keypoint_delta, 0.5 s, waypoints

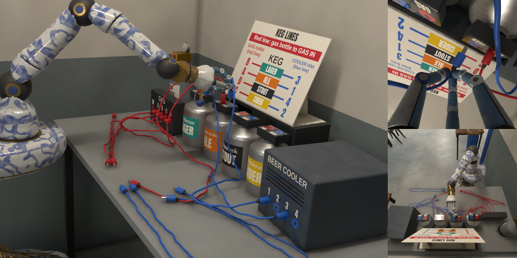R 149 430 1704, 85 29 45, -45 -6 89, 3, tips 0 -14 148, 5 5 148, -6 4 146. Base. Camera 1478, 2 33 94, 100 -6 0

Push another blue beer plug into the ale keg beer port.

R500500500498500504502500496t500506497i494494496m505497498
